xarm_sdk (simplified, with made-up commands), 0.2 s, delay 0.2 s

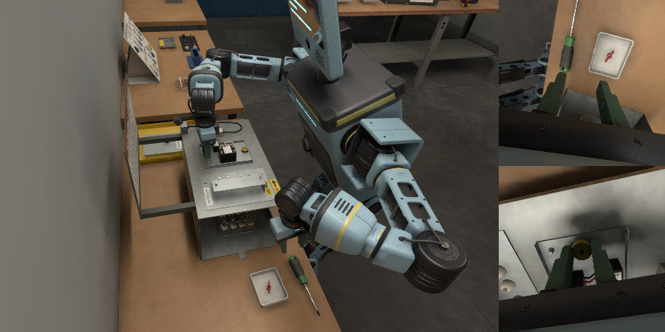R 478 -66 985, -2 0 -100, 3 -100 0, 25. L 312 350 955, -14 0 -99, 99 6 -14, 42. Base. Camera 618 822 1715, -24 -71 -66, -96 27 6
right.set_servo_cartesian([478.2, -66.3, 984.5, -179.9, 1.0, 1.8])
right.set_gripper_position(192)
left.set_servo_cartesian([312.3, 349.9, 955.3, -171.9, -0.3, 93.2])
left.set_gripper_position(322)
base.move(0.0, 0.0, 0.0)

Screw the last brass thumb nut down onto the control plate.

right.set_servo_cartesian([479.2, -65.9, 984.5, -181.0, 0.2, -50.8])
right.set_gripper_position(2)
left.set_servo_cartesian([312.5, 349.9, 955.2, -171.9, -0.3, 93.2])
base.move(0.1, 0.0, 0.0)
